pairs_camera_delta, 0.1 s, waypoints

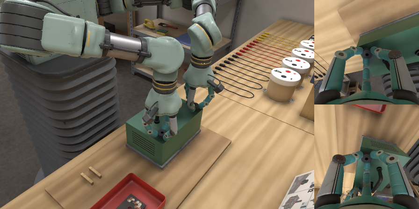R 14 78 717, -2 80 60, -57 -50 65, 21, tips 0 -18 146, 16 9 146, -16 10 147. L 124 1 826, -2 80 60, -50 51 -70, 20, tips 0 19 146, 15 -10 146, -15 -10 146. Base. Camera 632, 2 -80 -60

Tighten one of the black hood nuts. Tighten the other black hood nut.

R: position x=+1 y=-1 z=-1 rotation rx=-1.1 ry=+37.7 rz=+28.4 grip=-14 thumb thumb_x=+0 thumb_y=+16 thumb_z=-8 index index_x=-20 index_y=-12 index_z=-12 middle middle_x=+19 middle_y=-13 middle_z=-12 | L: position x=-2 y=+0 z=-1 rotation rx=-0.8 ry=+37.4 rz=+28.5 grip=-15 thumb thumb_x=+0 thumb_y=-15 thumb_z=-7 index index_x=-17 index_y=+14 index_z=-12 middle middle_x=+16 middle_y=+12 middle_z=-10 | base forward=+0 left=+1 turn_left=+0.0
